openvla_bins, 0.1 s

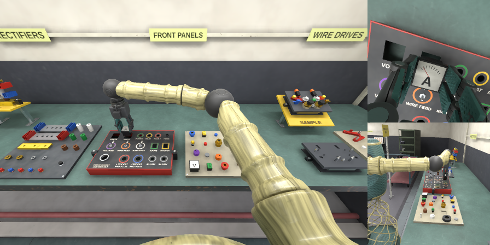R -324 27 801, 0 79 61, 100 0 1, 47. Base. Head -12 38. Camera 1428, 0 -79 -61

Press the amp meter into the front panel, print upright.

127 128 128 128 128 128 85 128 128 128 128 128
